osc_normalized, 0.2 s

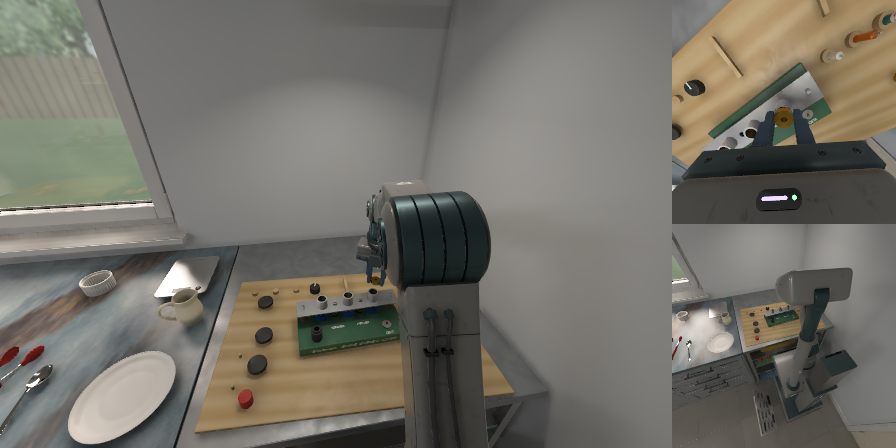R 549 -56 1052, 1 1 -100, -49 -87 -1, 26. Base. Camera 13 136 1539, 87 -13 -48, -14 -99 0

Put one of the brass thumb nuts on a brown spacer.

[-0.004, -0.091, 0.000, -0.007, 0.002, 0.107, 0.70, 0.000, 0.000, 0.000]
